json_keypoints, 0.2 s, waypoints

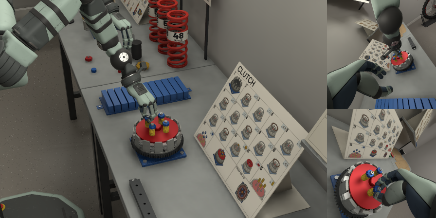R 471 -215 119, 2 -6 -100, 37 -93 6, 13, tips 10 27 104, 21 52 105, 4 53 105, -8 36 47. L 458 31 253, -5 -26 -97, -51 84 -20, 29, tips 13 -18 105, 20 -60 105, 5 -60 106, -8 -34 55. Base. Camera 95 -1469 1054, 27 78 -57, 94 -33 -1
{"right": {"points": [468.6, -208.3, 239.2, 464.9, -199.7, 118.4, 477.2, -230.2, 120.3], "thumb": [10.4, 27.1, 103.6], "index": [21.1, 52.3, 105.1], "middle": [4.3, 52.9, 105.1], "ring": [-8.4, 36.1, 46.7]}, "left": {"points": [463.9, 61.5, 368.5, 445.5, 51.3, 247.8, 470.5, 10.1, 257.5], "thumb": [12.6, -18.4, 104.7], "index": [20.3, -60.1, 105.2], "middle": [5.5, -60.2, 105.7], "ring": [-8.1, -33.6, 55.3]}, "base": [0.0, 0.0, 0.000]}

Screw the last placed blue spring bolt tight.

{"right": {"points": [468.7, -208.3, 241.2, 467.4, -205.7, 120.8, 474.9, -224.2, 122.0], "thumb": [19.0, 52.0, 92.6], "index": [17.2, 39.2, 99.1], "middle": [4.2, 40.2, 99.2], "ring": [-8.4, 36.1, 46.6]}, "left": {"points": [463.9, 61.7, 368.5, 445.6, 51.5, 247.8, 470.5, 10.5, 257.4], "thumb": [12.7, -18.2, 104.7], "middle": [5.5, -60.3, 105.7], "ring": [-8.1, -33.8, 54.6]}, "base": [0.0, 0.1, 0.001]}
